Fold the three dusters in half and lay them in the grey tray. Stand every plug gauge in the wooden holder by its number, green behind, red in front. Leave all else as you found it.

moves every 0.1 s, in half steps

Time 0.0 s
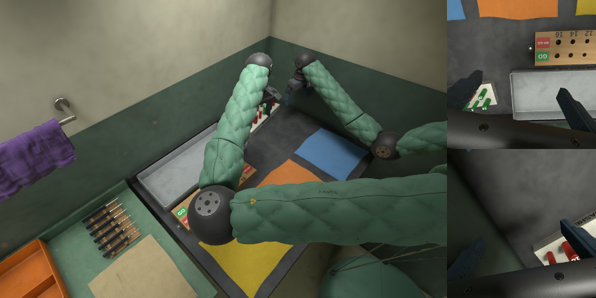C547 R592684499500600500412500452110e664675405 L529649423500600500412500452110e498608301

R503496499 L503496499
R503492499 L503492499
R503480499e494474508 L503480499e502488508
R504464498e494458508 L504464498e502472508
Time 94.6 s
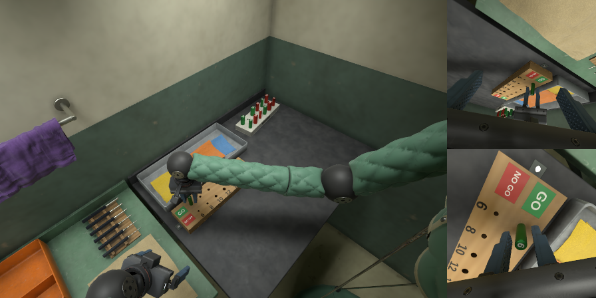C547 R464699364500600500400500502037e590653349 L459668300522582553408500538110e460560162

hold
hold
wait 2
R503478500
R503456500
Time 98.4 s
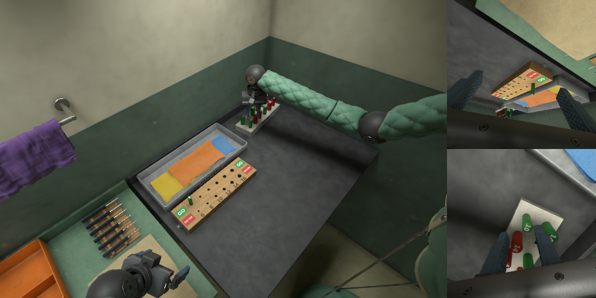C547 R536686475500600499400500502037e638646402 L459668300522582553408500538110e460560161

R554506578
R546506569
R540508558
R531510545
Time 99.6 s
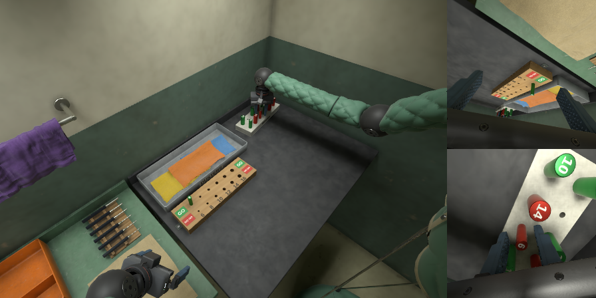C547 R546700492500600499400500502037e641642407 L459669300522582553408501538110e460560161

hold
hold
hold
R503498500501500502494
hold
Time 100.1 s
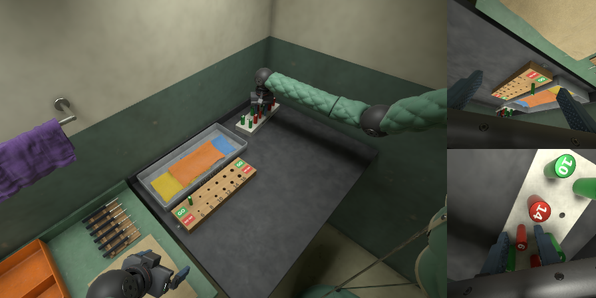C547 R546700492500600500400500502037e641642407 L459668300522582553408500538110e460560161

R503498500500500500500
R503496500500500500494
R503496500500500500494
R504498499500500500494
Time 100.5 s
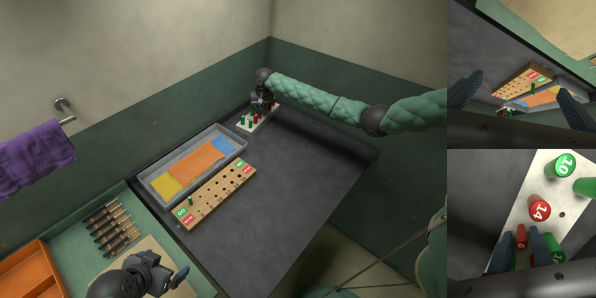C547 R546699492500600500400500502025e641642407 L459668300522582553408501538110e460560161

R503498500500500500494
R502498499500500500494
R502496499500500500494
R503498497500500500494
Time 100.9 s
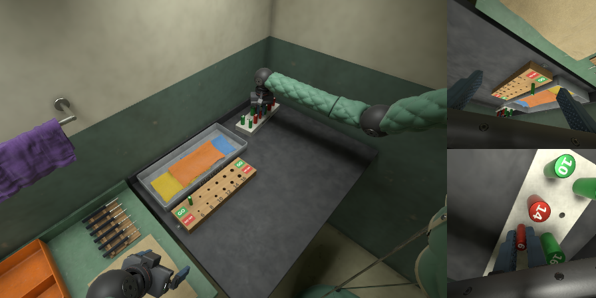C547 R546699492500600500400500502015e641642407 L459668300522582553408500538110e460560161

hold
R503498500
R503498500498500501495
hold
hold
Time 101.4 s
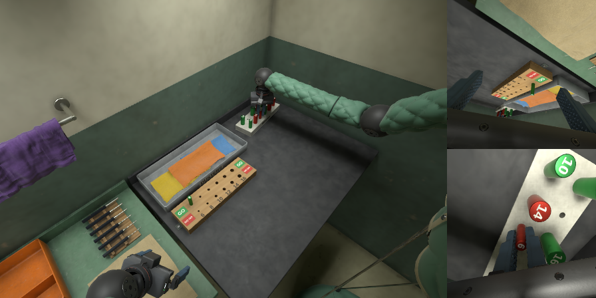C547 R546699492500600499400500502014e641642407 L459668300522582553408500538110e460560161

R503488500
R503476500
R503460500e493486514
R503450500
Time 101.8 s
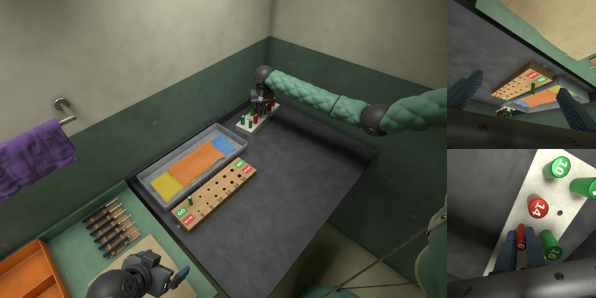C547 R546696491500600499400500502014e642642407 L459668300522582553408501538110e460560161

R503434500
R502424496
R501422480
R500432457
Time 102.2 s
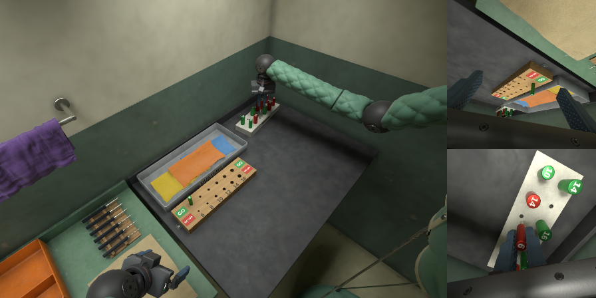C547 R546681490499600500400499502014e644640409 L459668300522582553408501538110e460560161

R492456430
R482474412
R466492405
R457500410
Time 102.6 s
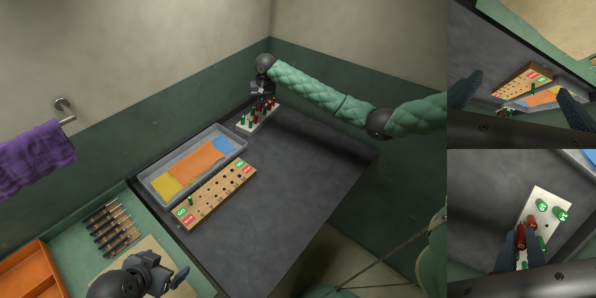C547 R543675476500600500400500502014e645646403 L459668300522582553408500538110e460560161

R447504411e464518470
R442504408
R440506409500500500500
R438506403
